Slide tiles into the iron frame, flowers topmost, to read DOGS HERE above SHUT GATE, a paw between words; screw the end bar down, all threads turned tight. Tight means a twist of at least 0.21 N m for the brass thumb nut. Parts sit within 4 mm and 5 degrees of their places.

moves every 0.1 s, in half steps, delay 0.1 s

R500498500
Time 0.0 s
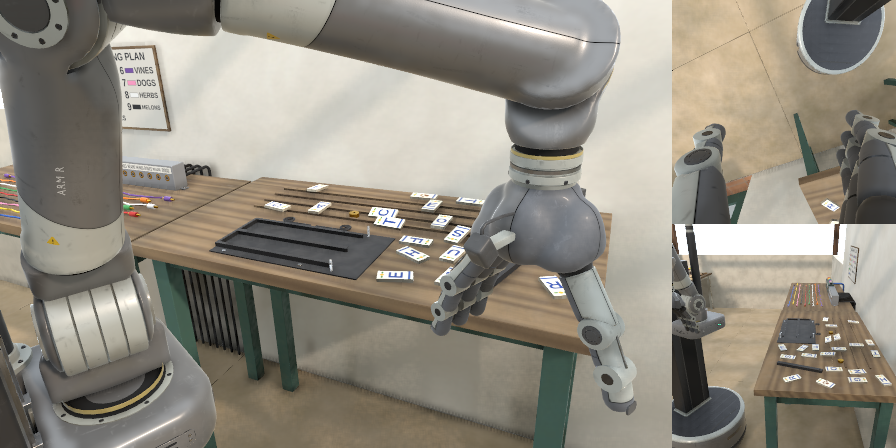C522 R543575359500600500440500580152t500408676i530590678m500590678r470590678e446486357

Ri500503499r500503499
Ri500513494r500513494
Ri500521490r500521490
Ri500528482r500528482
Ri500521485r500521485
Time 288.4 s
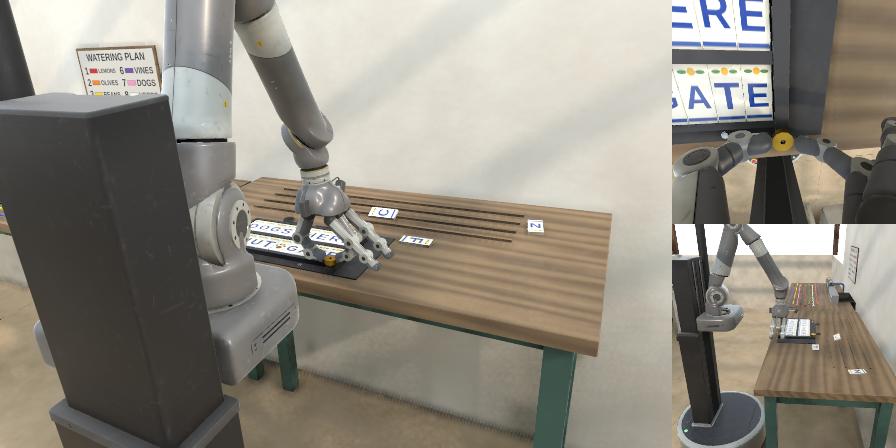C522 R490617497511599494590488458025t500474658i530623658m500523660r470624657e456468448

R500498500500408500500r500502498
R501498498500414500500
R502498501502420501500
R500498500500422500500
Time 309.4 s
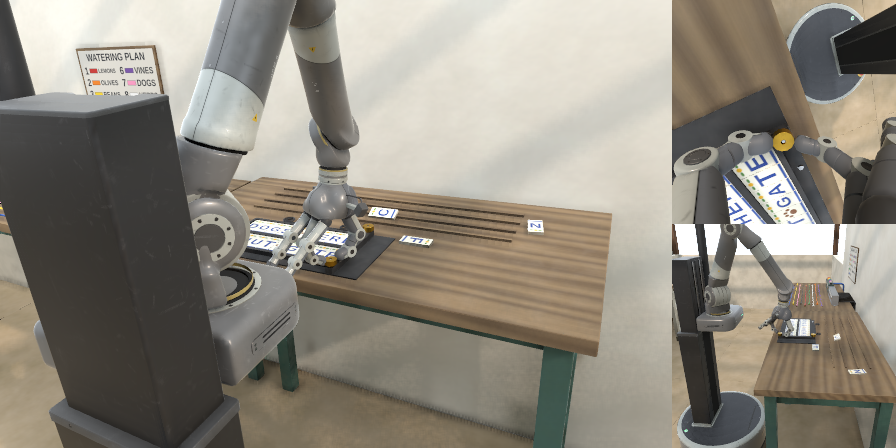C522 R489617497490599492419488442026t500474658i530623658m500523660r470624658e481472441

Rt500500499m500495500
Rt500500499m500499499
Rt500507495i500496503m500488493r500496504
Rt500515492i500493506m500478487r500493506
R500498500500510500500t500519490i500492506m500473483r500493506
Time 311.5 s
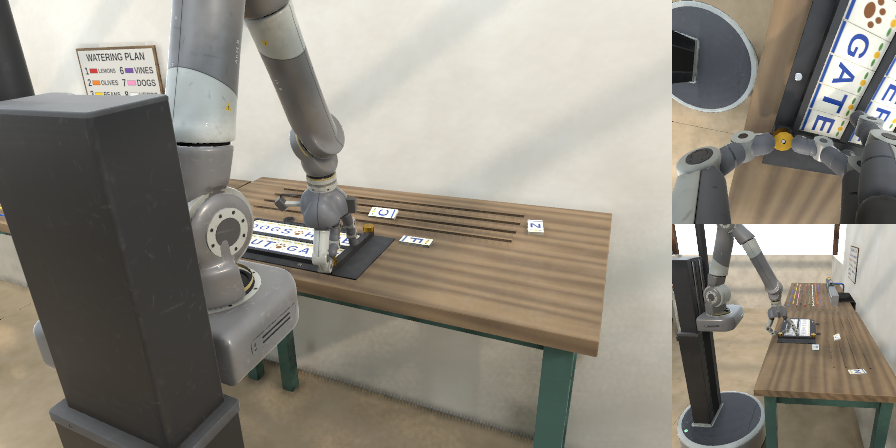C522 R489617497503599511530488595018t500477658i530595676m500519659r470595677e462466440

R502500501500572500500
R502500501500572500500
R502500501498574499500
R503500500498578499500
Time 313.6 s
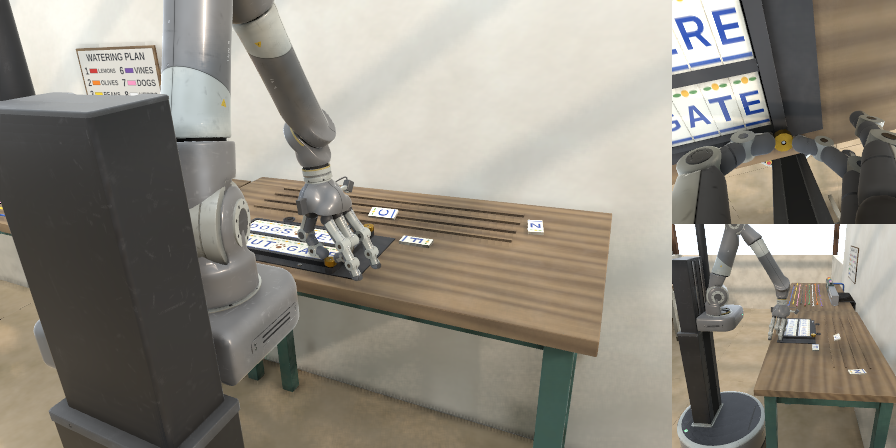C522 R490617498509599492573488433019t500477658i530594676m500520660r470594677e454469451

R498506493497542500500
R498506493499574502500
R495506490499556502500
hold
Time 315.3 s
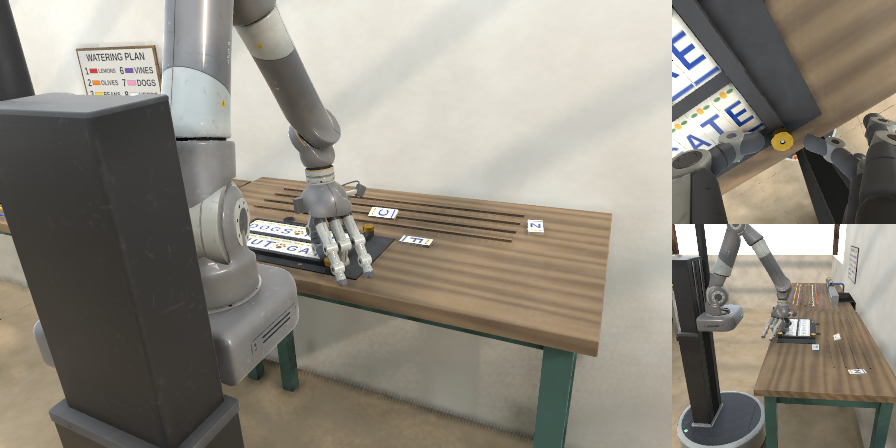C522 R490617497505599489545488412053t500461662i530610668m500538667r470610668e454469453

Ri500512491r500512491
Rt500493505r500509493
Rt500494502i500504497
Rt500494500i500501499r500502498
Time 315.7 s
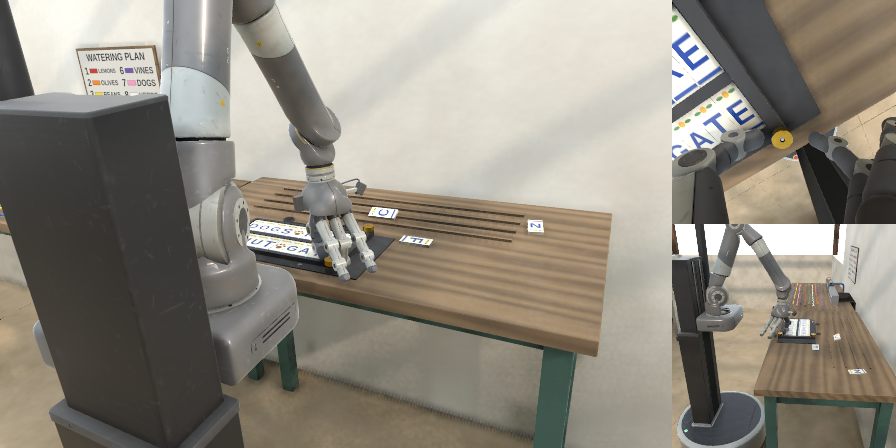C522 R490616497505599490545489411057t500463667i530624658m500543672r470623658e454469452

Rt500495498i500501499
hold
R499500502t500494500
R499494502t500494501
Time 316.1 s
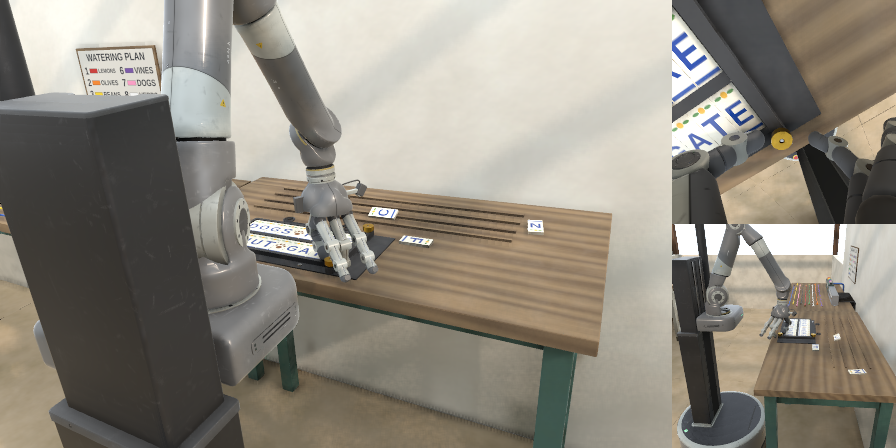C522 R490617496505599490545489411056t500463664i530624657m500543672r470624657e454469453

R500480500t500495502
R500460500t500497503
R508448499500494500500t500498504
R520448498500484500500
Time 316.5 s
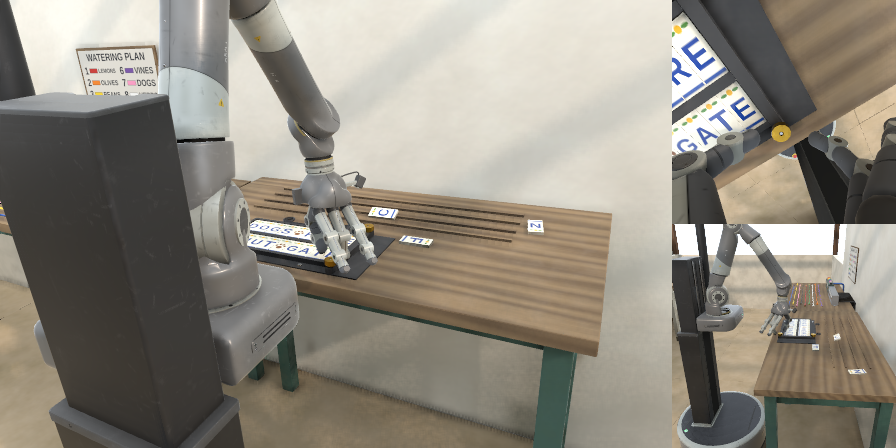C522 R490611497505599489546488412063t500457666i530625657m500543672r470625657e453468449

R541454495502468501500
R563460494503450503500t500499502
R576464491505442504500
R577470490503440505500
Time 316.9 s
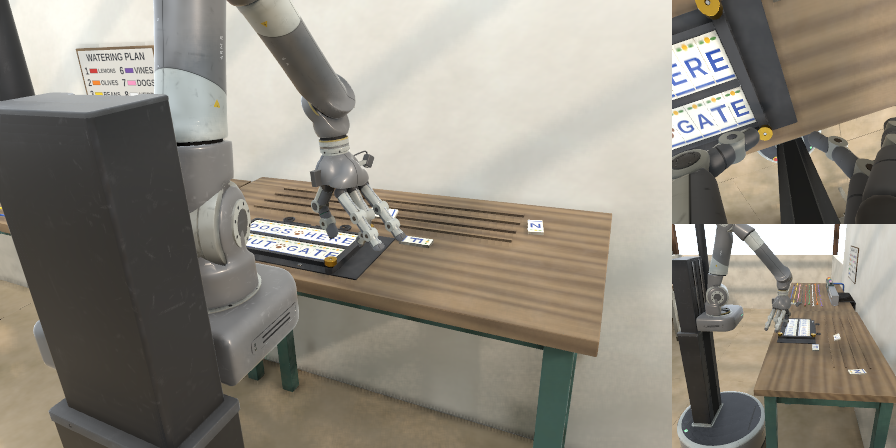C522 R501601496507600494570491429064t500455669i530625657m500543672r470625657e454466440

R577472492503440505500
R575474493503440505500
R573474491502442504500
R576472491502442504500
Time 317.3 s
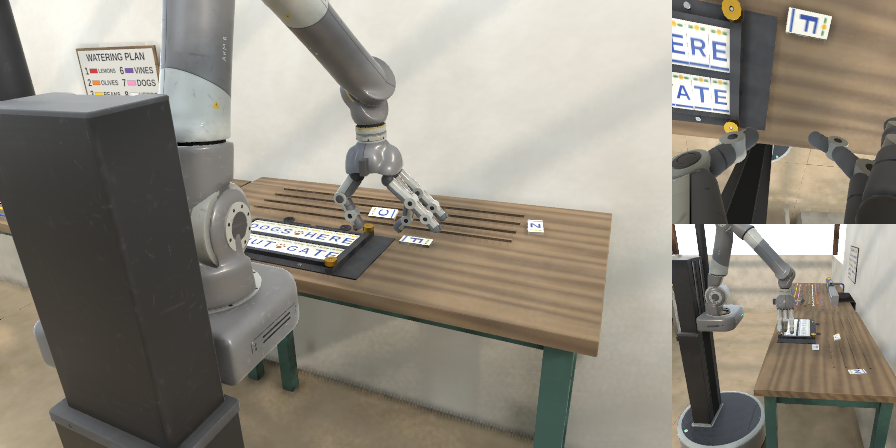C522 R518595494504600499594496467064t500455670i530625657m500543672r470625657e458466439

R576472494500440506500
R563478494499450504500
R542486497500466503500
R520490498500482500500
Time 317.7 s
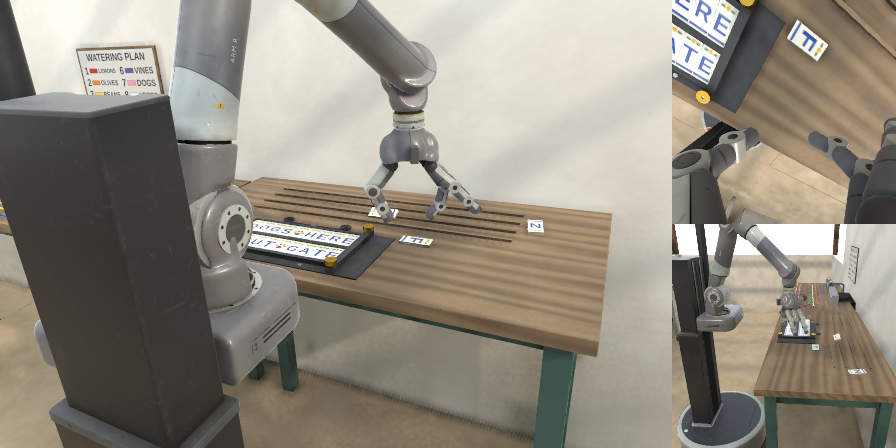C522 R533590492500600500600500507064t500455670i530625657m500543672r470625657e464467443

R506494500
hold
R500498500500500500500
hold
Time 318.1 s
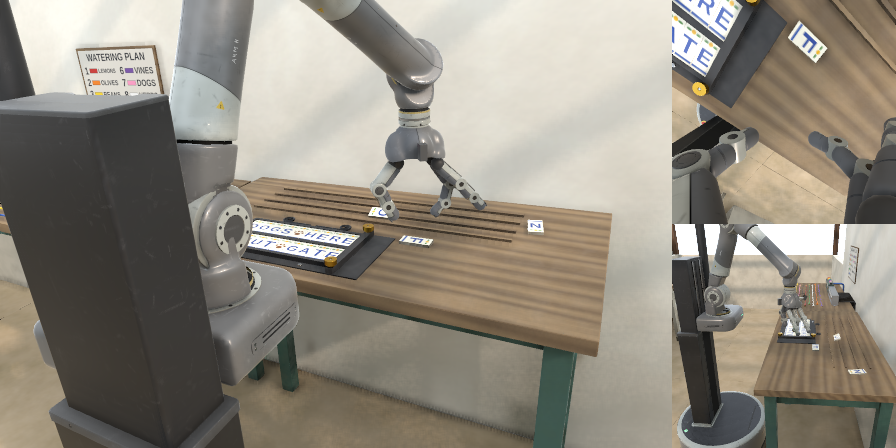C522 R534590492500600500599500512064t500455670i530625657m500543672r470625657e466468443

hold
hold
hold
hold
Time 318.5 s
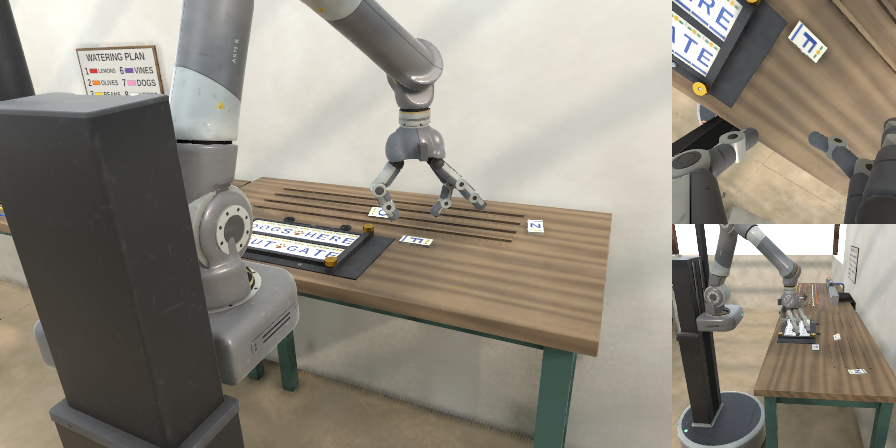C522 R534590492500600500599500512064t500455670i530625657m500543672r470625657e466468443

hold
hold
hold
hold
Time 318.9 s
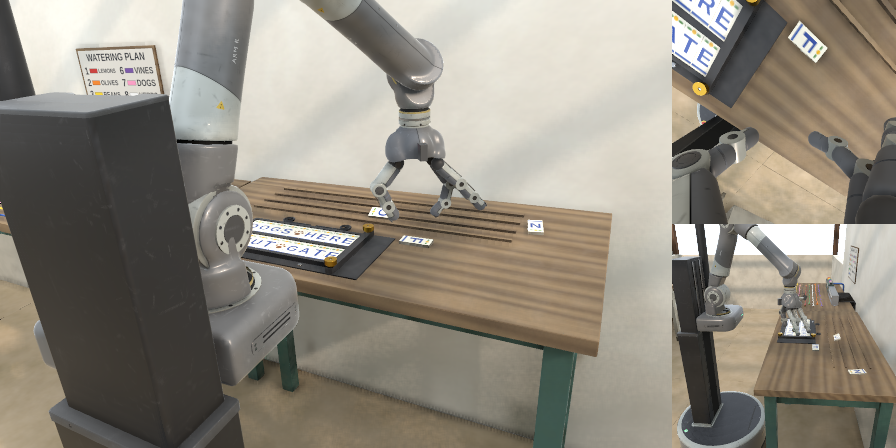C522 R534590492500600500599500512064t500455670i530625657m500543672r470625657e466468443

done
